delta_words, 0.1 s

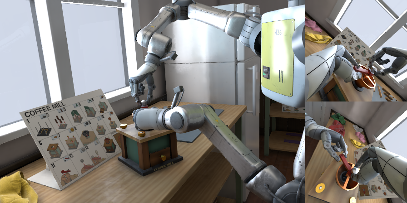R -51 230 1003, 1 100 0, -85 1 -53, 8, tips 16 34 134, 17 69 135, 7 47 76, -11 44 68. L -46 258 923, -6 24 97, 100 0 7, 9, tips 16 -33 135, 16 -68 136, 7 -47 80, -11 -43 71. Base. Camera 473, -2 23 97, 100 8 0

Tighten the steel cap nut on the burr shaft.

R left 2 up 1 cw 23 close 8t501514496i502488497m500500497r500500498 L right 0 close 1t500500500i500500501m500500499r500500500 B500500500
